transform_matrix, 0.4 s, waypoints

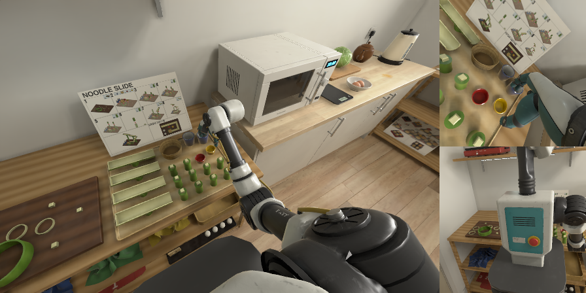R 554 -256 909, -1 0 -100, 96 27 -1, 74, tips 15 2 124, 24 92 126, 6 91 125, -10 40 66, -22 39 59. Base. Head -29 47. Camera 78 -42 1451, 57 -33 -75, -48 -88 1
matrix: -0.270 0.963 -0.009 0.554 0.963 0.270 0.000 -0.256 0.002 -0.009 -1.000 0.909; gripper: 0.074; thumb: 0.015 0.002 0.124; index: 0.024 0.092 0.126; middle: 0.006 0.091 0.125; ring: -0.010 0.040 0.066; little: -0.022 0.039 0.059
base: 0.000 0.000 0.000
head: -0.499 0.819

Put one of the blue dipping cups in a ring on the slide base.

matrix: -0.344 0.939 -0.001 0.634 0.939 0.344 -0.003 -0.260 -0.003 -0.002 -1.000 0.906; index: 0.024 0.092 0.125; little: -0.021 0.039 0.060
